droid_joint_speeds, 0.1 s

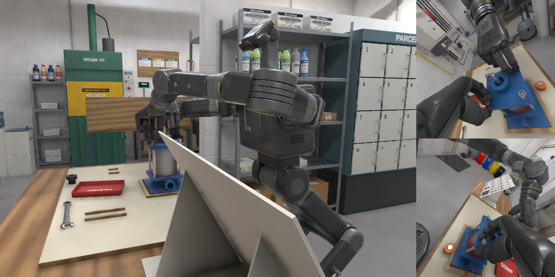R joints 86 42 -62 116 101 -71 -9, 392 -46 184, 1 10 -100, 13 99 10, 14, tips 11 32 124, 24 60 125, 7 62 126, -9 40 62, -21 40 55. L joints 108 41 -92 101 110 -53 -13, 480 46 184, 3 -9 -100, -32 94 -10, 10, tips 14 -34 123, 24 -61 125, 6 -58 124, -9 -40 60, -21 -39 55. Torso joints 245. Base. Camera 647 971 343, -35 -92 -16, -93 36 1

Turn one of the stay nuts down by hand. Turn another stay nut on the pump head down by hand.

[-0.03, -0.39, 0.07, -0.64, 0.63, -0.66, -1.42, 0.95, 0.000, 0.000, 0.000, 0.000, 0.000, 0.000, 0.000, 0.000, 0.000, 0.000, 0.000, 0.000, 0.000, 0.000, 0.000, 0.59, -0.09, -0.62, 0.53, -1.32, 0.18, 2.50, 0.89, 0.000, 0.000, 0.000, 0.000, 0.000, 0.000, 0.002, 0.011, 0.002, 0.000, 0.000, 0.000, 0.000, 0.000, 0.000, 0.002, 0.000, 0.000, 0.00]
